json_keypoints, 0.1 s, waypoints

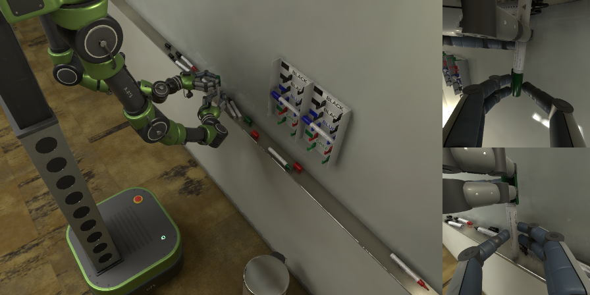R 576 -12 50, 82 57 0, 57 -82 3, 9, tips 0 -18 144, 12 9 147, -12 8 147. L 570 1 125, 82 -57 0, 57 82 0, 15, tips 0 18 145, 12 -15 146, -12 -15 146. Base. Camera -121 -1077 1153, 36 55 -75, 82 -57 -2
{"right": {"points": [477.5, -80.3, 49.9, 567.6, 0.3, 49.7, 584.3, -23.8, 50.6], "thumb": [0.0, -18.0, 144.4], "index": [11.5, 8.8, 146.7], "middle": [-11.5, 8.2, 146.6]}, "left": {"points": [471.8, 70.0, 124.6, 580.4, 16.0, 125.0, 560.1, -13.1, 125.0], "thumb": [0.0, 17.8, 145.2], "index": [11.5, -14.8, 146.5], "middle": [-11.5, -14.7, 146.2]}, "base": [0.0, 0.0, 0.000]}

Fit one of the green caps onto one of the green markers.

{"right": {"points": [476.1, -80.7, 48.7, 568.9, -3.8, 48.4, 580.9, -21.3, 48.7], "thumb": [0.0, -0.2, 136.5], "index": [11.5, -5.5, 140.0], "middle": [-11.5, -5.1, 140.8]}, "left": {"points": [472.7, 70.9, 125.2, 582.9, 18.8, 124.2, 558.4, -15.7, 124.5], "thumb": [0.0, 20.8, 145.2], "index": [11.5, -18.8, 146.5], "middle": [-11.5, -18.7, 146.2]}, "base": [0.1, -0.4, 0.000]}
